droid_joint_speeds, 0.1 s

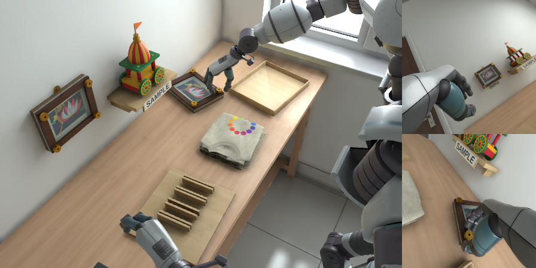R joints 111 58 -119 88 98 -24 -10, 768 -359 54, -1 0 -100, 82 57 -1, 36, tips 21 30 153, 34 86 155, 9 86 154. L joints 123 113 -130 129 -81 -20 150, 534 472 247, 75 -15 -64, -63 13 -77, 24, tips 21 -35 153, 30 -80 155, 6 -80 155. Torso joints 489. Base. Camera 115 820 1112, 38 -60 -71, -85 -53 -1

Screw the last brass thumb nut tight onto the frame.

[-0.76, -0.02, 1.06, -0.37, 0.71, -0.73, -1.70, 0.70, 0.000, 0.000, 0.000, 0.000, 0.000, 0.000, 0.000, 0.000, 0.000, -0.01, -0.03, -0.07, -0.04, -0.05, -0.04, 0.04, 0.80, 0.000, 0.000, 0.000, 0.000, 0.000, 0.000, 0.000, 0.000, 0.000, 0.017, 0.000, 0.000, 0.00]
